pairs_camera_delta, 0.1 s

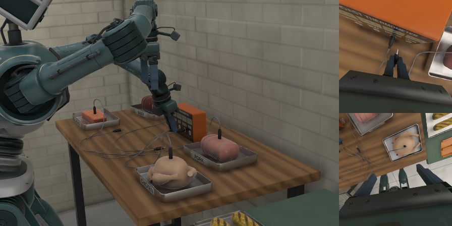R -60 -94 1425, 5 96 26, 27 24 -93, 110. L 14 58 1820, 31 87 39, 50 20 -84, 10. Base. Camera 1446, -5 -96 -26

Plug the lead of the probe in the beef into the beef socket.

R: position x=+0 y=+0 z=+0 | L: position x=-14 y=-17 z=+32 rotation rx=+0.2 ry=+2.9 rz=+0.8 grip=-10 | base forward=+0 left=+0 turn_left=+0.0
